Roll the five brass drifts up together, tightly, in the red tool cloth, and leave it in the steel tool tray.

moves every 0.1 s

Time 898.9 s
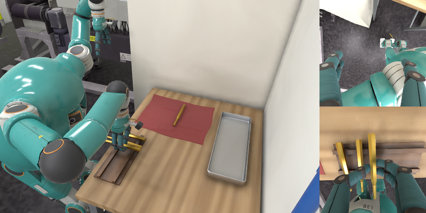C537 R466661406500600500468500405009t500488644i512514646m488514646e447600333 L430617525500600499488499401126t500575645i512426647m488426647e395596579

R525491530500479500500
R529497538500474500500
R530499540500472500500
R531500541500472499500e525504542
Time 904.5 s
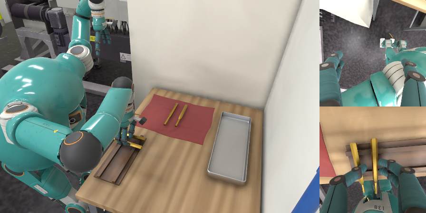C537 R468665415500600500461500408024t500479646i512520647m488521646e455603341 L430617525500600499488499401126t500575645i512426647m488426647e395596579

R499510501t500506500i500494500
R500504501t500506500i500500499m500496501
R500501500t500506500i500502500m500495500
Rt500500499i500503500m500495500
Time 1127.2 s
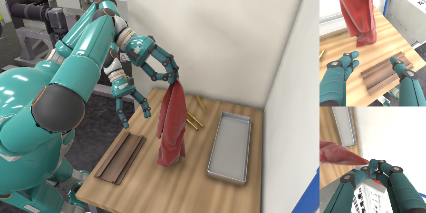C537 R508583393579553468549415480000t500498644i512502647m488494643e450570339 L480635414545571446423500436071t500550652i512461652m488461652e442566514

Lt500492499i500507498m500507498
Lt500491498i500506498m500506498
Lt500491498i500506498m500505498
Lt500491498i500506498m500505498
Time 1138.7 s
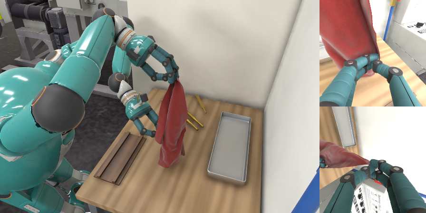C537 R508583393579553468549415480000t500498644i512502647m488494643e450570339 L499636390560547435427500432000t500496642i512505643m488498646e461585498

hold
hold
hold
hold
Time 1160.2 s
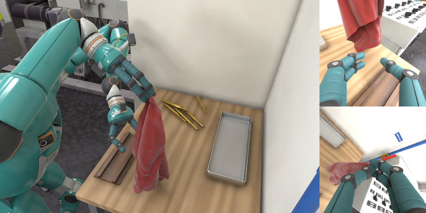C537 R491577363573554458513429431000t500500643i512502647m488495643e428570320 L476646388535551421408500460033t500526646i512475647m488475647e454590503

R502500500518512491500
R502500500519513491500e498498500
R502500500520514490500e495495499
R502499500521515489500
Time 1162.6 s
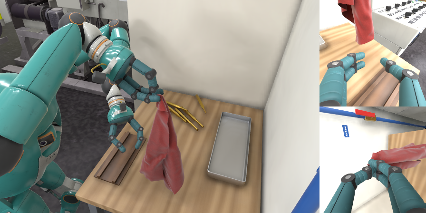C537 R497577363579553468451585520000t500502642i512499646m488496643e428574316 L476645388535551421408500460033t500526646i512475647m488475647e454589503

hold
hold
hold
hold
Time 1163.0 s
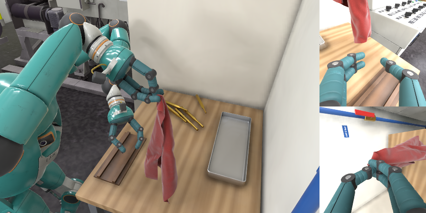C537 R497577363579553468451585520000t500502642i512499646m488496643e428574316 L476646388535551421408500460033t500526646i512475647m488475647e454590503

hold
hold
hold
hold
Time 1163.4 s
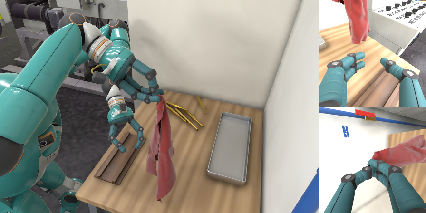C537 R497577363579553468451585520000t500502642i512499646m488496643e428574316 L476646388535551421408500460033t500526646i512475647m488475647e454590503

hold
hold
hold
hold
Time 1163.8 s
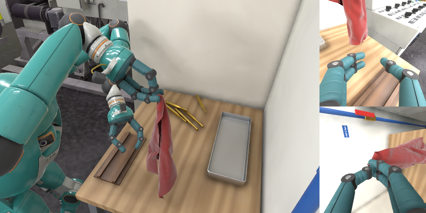C537 R497577363579553468451585520000t500502642i512499646m488496643e428574316 L476646388535551421408500460033t500526646i512475647m488475647e454590503

hold
hold
hold
hold
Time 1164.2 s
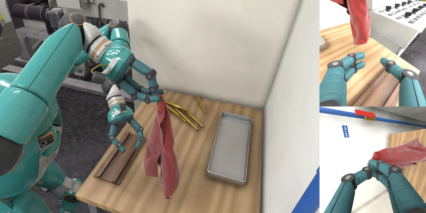C537 R497577363579553468451585520000t500502642i512499646m488496643e428574316 L476646388535551421408500460033t500526646i512475647m488475647e454590503

hold
hold
hold
hold
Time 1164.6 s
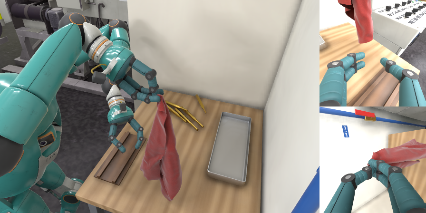C537 R497577363579553468451585520000t500502642i512499646m488496643e428574316 L476646388535551421408500460033t500526646i512475647m488475647e454590503

hold
hold
hold
hold
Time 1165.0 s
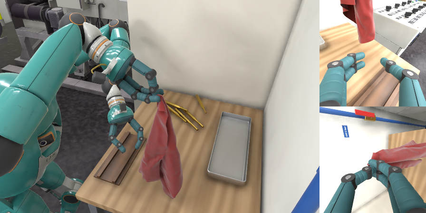C537 R497577363579553468451585520000t500502642i512499646m488496643e428574316 L476646388535551421408500460033t500526646i512475647m488475647e454590503

hold
hold
hold
hold
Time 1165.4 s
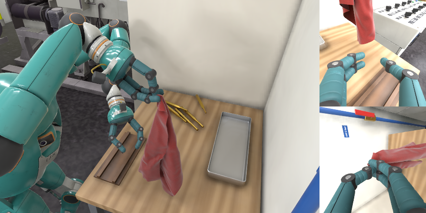C537 R497577363579553468451585520000t500502642i512499646m488496643e428574316 L476646388535551421408500460033t500526646i512475647m488475647e454590503

hold
hold
hold
hold
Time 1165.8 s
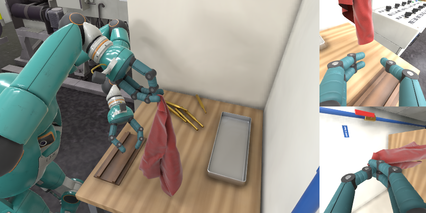C537 R497577363579553468451585520000t500502642i512499646m488496643e428574316 L476646388535551421408500460033t500526646i512475647m488475647e454590503

hold
hold
hold
hold
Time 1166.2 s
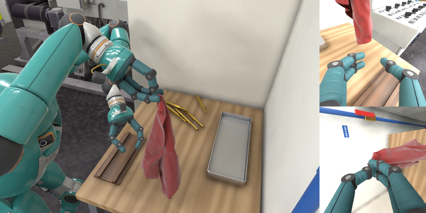C537 R497577363579553468451585520000t500502642i512499646m488496643e428574316 L476646388535551421408500460033t500526646i512475647m488475647e454590503

hold
hold
hold
hold
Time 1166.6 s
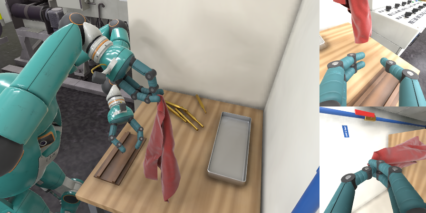C537 R497577363579553468451585520000t500502642i512499646m488496643e428574316 L476646388535551421408500460033t500526646i512475647m488475647e454590503

hold
hold
hold
hold
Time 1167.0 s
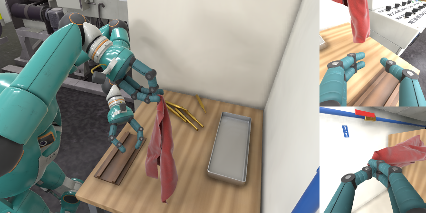C537 R497577363579553468451585520000t500502642i512499646m488496643e428574316 L476646388535551421408500460033t500526646i512475647m488475647e454590503

hold
hold
hold
hold
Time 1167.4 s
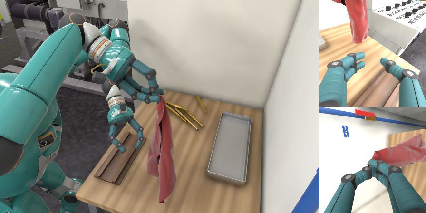C537 R497577363579553468451585520000t500502642i512499646m488496643e428574316 L476646388535551421408500460033t500526646i512475647m488475647e454590503

hold
hold
hold
hold
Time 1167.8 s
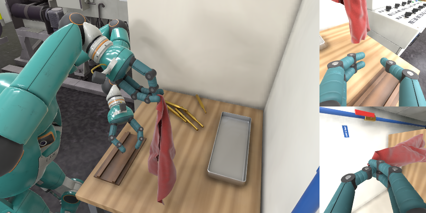C537 R497577363579553468451585520000t500502642i512499646m488496643e428574316 L476646388535551421408500460033t500526646i512475647m488475647e454590503

hold
hold
hold
hold
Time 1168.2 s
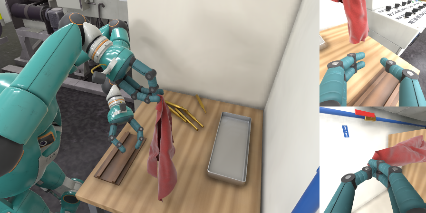C537 R497577363579553468451585520000t500502642i512499646m488496643e428574316 L476646388535551421408500460033t500526646i512475647m488475647e454590503

hold
hold
hold
hold
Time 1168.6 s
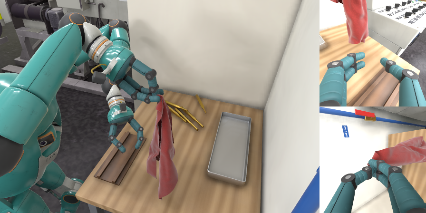C537 R497577363579553468451585520000t500502642i512499646m488496643e428574316 L476646388535551421408500460033t500526646i512475647m488475647e454590503

hold
hold
hold
hold
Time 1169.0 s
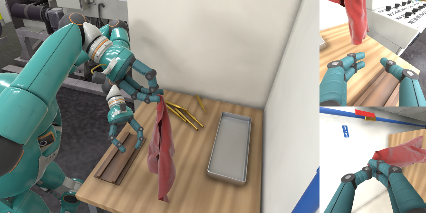C537 R497577363579553468451585520000t500502642i512499646m488496643e428574316 L476646388535551421408500460033t500526646i512475647m488475647e454590503

hold
hold
hold
hold
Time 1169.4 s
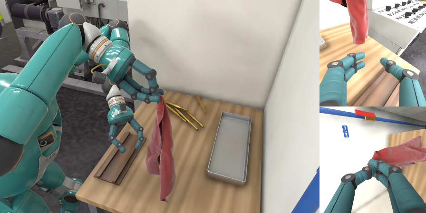C537 R497577363579553468451585520000t500502642i512499646m488496643e428574316 L476646388535551421408500460033t500526646i512475647m488475647e454590503

hold
hold
hold
hold
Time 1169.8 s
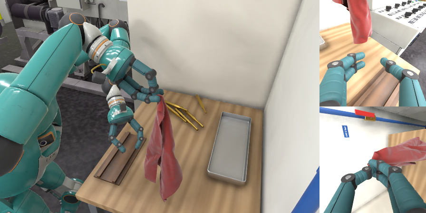C537 R497577363579553468451585520000t500502642i512499646m488496643e428574316 L476646388535551421408500460033t500526646i512475647m488475647e454590503

hold
hold
hold
hold
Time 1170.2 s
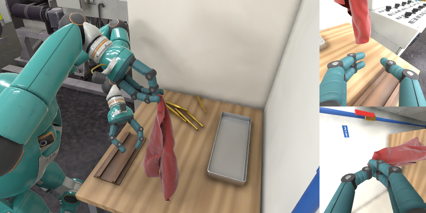C537 R497577363579553468451585520000t500502642i512499646m488496643e428574316 L476646388535551421408500460033t500526646i512475647m488475647e454590503

hold
hold
hold
hold
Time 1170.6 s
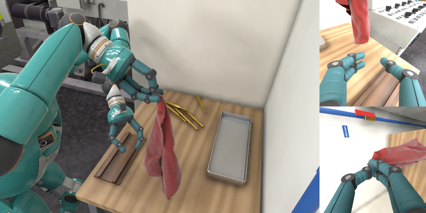C537 R497577363579553468451585520000t500502642i512499646m488496643e428574316 L476646388535551421408500460033t500526646i512475647m488475647e454590503

hold
hold
hold
hold
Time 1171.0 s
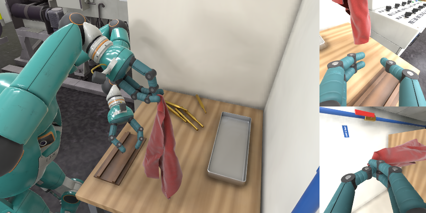C537 R497577363579553468451585520000t500502642i512499646m488496643e428574316 L476646388535551421408500460033t500526646i512475647m488475647e454590503

hold
hold
hold
hold
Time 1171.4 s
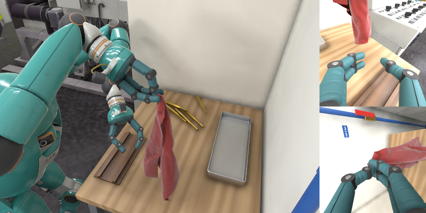C537 R497577363579553468451585520000t500502642i512499646m488496643e428574316 L476646388535551421408500460033t500526646i512475647m488475647e454590503

hold
hold
hold
hold
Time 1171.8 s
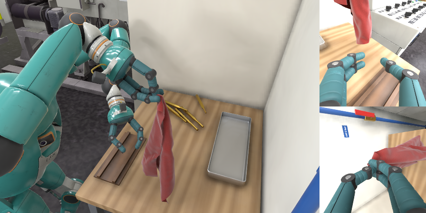C537 R497577363579553468451585520000t500502642i512499646m488496643e428574316 L476646388535551421408500460033t500526646i512475647m488475647e454590503

hold
hold
hold
hold
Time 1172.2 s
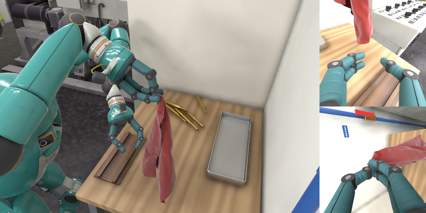C537 R497577363579553468451585520000t500502642i512499646m488496643e428574316 L476646388535551421408500460033t500526646i512475647m488475647e454590503

hold
hold
hold
hold
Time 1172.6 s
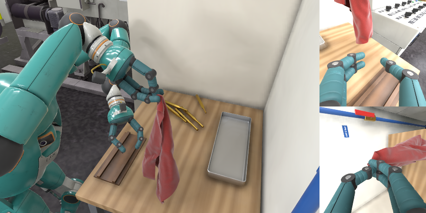C537 R497577363579553468451585520000t500502642i512499646m488496643e428574316 L476646388535551421408500460033t500526646i512475647m488475647e454590503

hold
hold
hold
hold
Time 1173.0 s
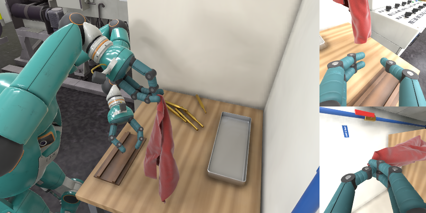C537 R497577363579553468451585520000t500502642i512499646m488496643e428574316 L476646388535551421408500460033t500526646i512475647m488475647e454590503

hold
hold
hold
hold
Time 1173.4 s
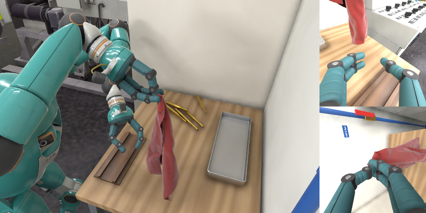C537 R497577363579553468451585520000t500502642i512499646m488496643e428574316 L476646388535551421408500460033t500526646i512475647m488475647e454590503

hold
R503500506
R506500514
R508499521
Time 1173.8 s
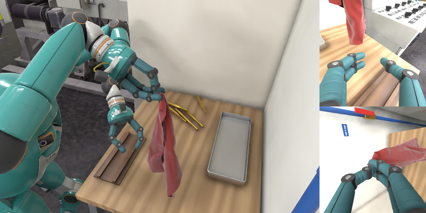C537 R498577366578553468451585520000t500502642i512499646m488496643e430574319 L476646388535551421408500460033t500526646i512475647m488475647e454590503

R510499526
R511499529
R512499530
R512500530
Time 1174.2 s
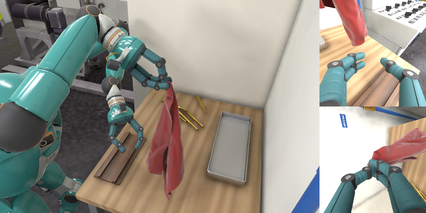C537 R503577378578553468451585520000t500502642i512499646m488496643e435572330 L476646388535551421408500460033t500526646i512475647m488475647e454590503

R511500529
R509500528
R507501527e503495526
R506501526e502496524
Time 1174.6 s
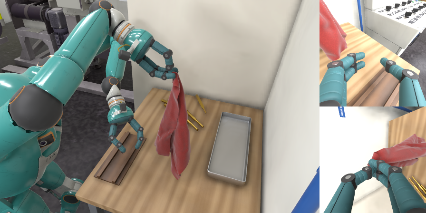C537 R507577391578553468451585520000t500502642i512499646m488496643e438570343 L476646388535551421408500460033t500526646i512475647m488475647e454590503

R506501525
R506502524
R505502523
R504504523
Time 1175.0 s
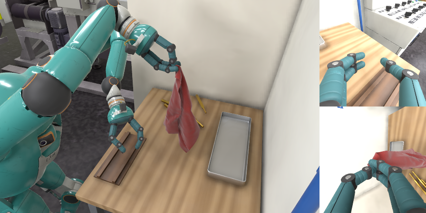C537 R510578402578553468451585520000t500502642i512499646m488496643e439570354 L476646388535551421408500460033t500526646i512475647m488475647e454590503

R503508520
R501515508501500501500
R498522495501500503500
R496524485501500503500
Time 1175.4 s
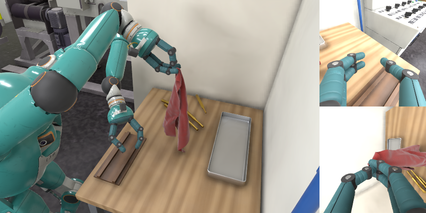C537 R510585406577555468449584521000t500502642i512499646m488496643e441573356 L476646388535551421408500460033t500526646i512475647m488475647e454590503

R495523481501500502500
R495523480501500503500
R495522481501500503500
R495522481502500503500e497502476
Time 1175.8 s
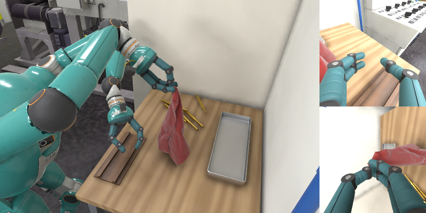C537 R508595397575558469446581522000t500502642i512499646m488496643e443577345 L476646388535551421408500460033t500526646i512475647m488475647e454590503

R495522480502500503500e494499476
R494521479501500503500e496503477
R495522479501500503500
R495522479501500503500
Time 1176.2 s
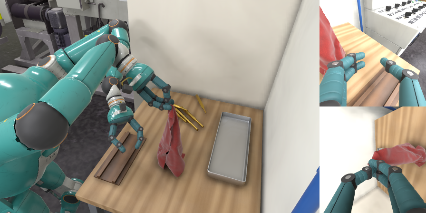C537 R505605388573562471443579523000t500502642i512499646m488496643e441578334 L476646388535551421408500460033t500526646i512475647m488475647e454590503

R495521479501500504500
R495520479502501504500
R494520478502501504500
R494520478501500504500
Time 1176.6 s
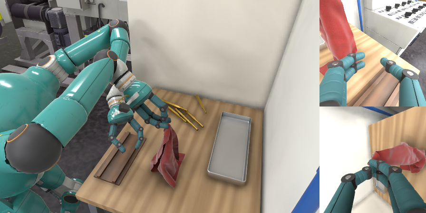C537 R503614379569566472439575525000t500502642i512499646m488496643e440583324 L476646388534551421408500460033t500526646i512475647m488475647e454590503

R495520478501500504500
R495520478502500503500
R495519478502500503500
R494517478501501504500
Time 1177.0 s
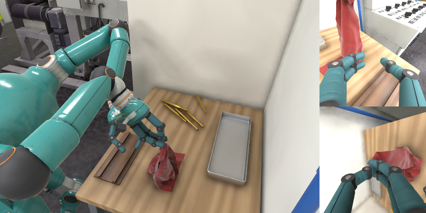C537 R500623369566570474435571526000t500502642i512499646m488496643e437588314 L476646388534551421408500460033t500526646i512475647m488475647e454590503

R494514478501501504500
R494510478501500503500e487503482
R494508478501500503500
R494506479501500503500
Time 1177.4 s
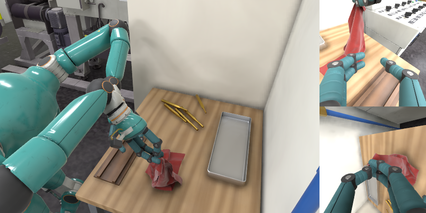C537 R497628359563574474432568528000t500502642i512499646m488496643e431590305 L476646388534551421408500460033t500526646i512475647m488475647e454589503

R494505480501500503500
R494504483501500503500
R495503485
R498502491501500501500
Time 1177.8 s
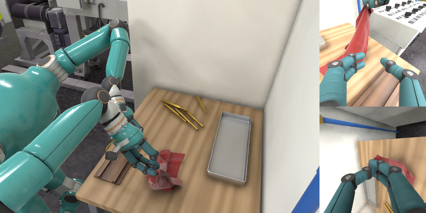C537 R495630352560576475429565528000t500502642i512499646m488496643e426592299 L476646388534551421408500460033t500526646i512475647m488475647e454590503

hold
hold
hold
hold
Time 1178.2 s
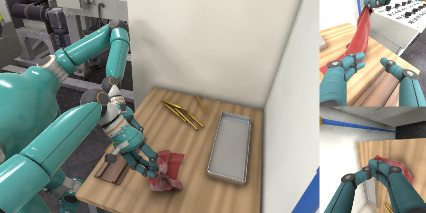C537 R495630351559577476429564529000t500502642i512499646m488496643e425592298 L476646388535551421408500460033t500526646i512475647m488475647e454590503

hold
hold
hold
hold
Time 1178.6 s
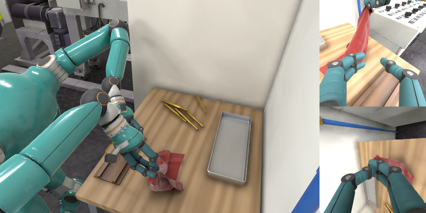C537 R495630351559577476429564529000t500502642i512499646m488496643e425592299 L476646388535551421408500460033t500526646i512475647m488475647e454590503

hold
hold
hold
hold
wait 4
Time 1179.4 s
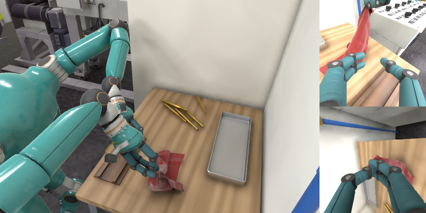C537 R495630351559577476429564529000t500502642i512499646m488496643e425592299 L476646388535551421408500460033t500526646i512475647m488475647e454590503

hold
hold
hold
hold
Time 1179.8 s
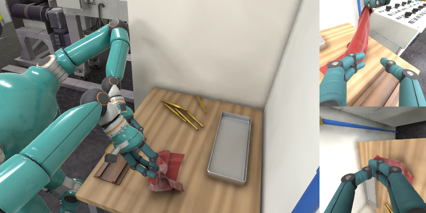C537 R495630351559577476429564529000t500502642i512499646m488496643e425592299 L476646388535551421408500460033t500526646i512475647m488475647e454590503

hold
hold
hold
hold
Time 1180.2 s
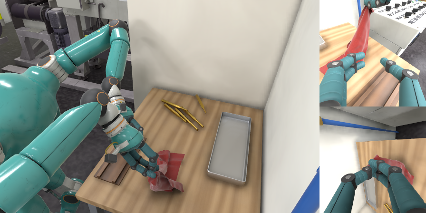C537 R495630351559577476429564529000t500502642i512499646m488496643e425592299 L476646388535551421408500460033t500526646i512475647m488475647e454590503

hold
hold
hold
hold
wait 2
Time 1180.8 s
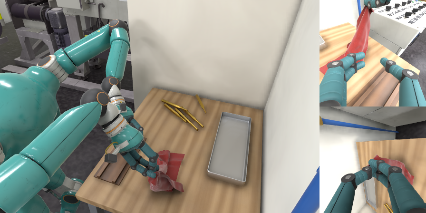C537 R495630351560577476429564529000t500502642i512499646m488496643e425592299 L476646388535551421408500460033t500526646i512475647m488475647e454590503

hold
hold
hold
hold
